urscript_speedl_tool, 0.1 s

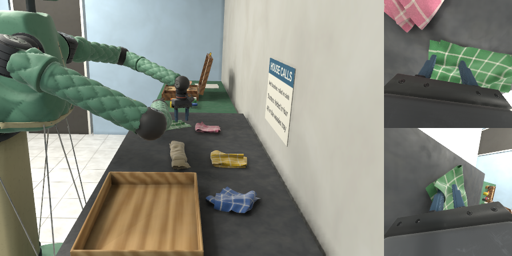R -232 544 1810, -37 65 67, -31 -76 57, 20. L -49 538 1931, 0 100 0, -87 0 -49, 56. Base. Camera 1431, 1 29 96, 100 -2 0

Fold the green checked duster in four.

speedl(in_tool([0.007, 0.000, -0.061, 0.00, 0.00, 0.00]), a=5) # right
rq_move(208) # right
speedl(in_tool([0.000, -0.003, -0.043, 0.00, 0.00, 0.00]), a=5) # left
rq_move(126) # left
set_base([0.000, 0.000, 0.00])
